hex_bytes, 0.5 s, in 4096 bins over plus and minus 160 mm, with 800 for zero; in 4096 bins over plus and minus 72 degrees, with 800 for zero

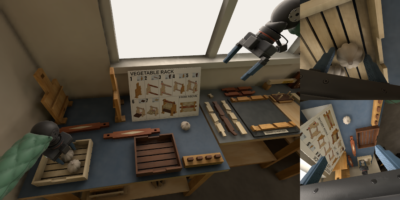R 345 305 478, -43 90 -8, 19 0 -98, 110. L -384 684 281, 0 100 0, 38 0 92, 66. Camera 711, 2 72 69, 100 -2 0

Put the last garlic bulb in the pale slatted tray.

7FF8008008008008000007FA80A65C8017FD800676
